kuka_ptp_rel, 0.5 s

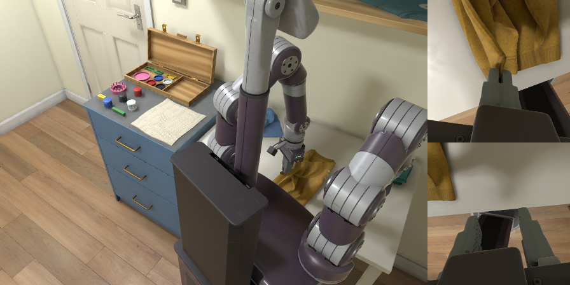R joints -5 -3 39 112 20 36 -27, 335 -118 923, -5 20 -98, 26 -94 -21, 46. L joints -13 4 33 126 2 16 -9, 304 133 876, 0 -1 -100, -33 -94 1, 3. Torso joints 663. Base. Camera -410 -323 1751, 46 57 -68, 78 -63 0

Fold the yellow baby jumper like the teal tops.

L: PTP_REL {A1 -17.06, A2 -1.69, A3 12.17, A4 -8.34, A5 -34.74, A6 0.63, A7 39.79}
L: GRIP(1.3)
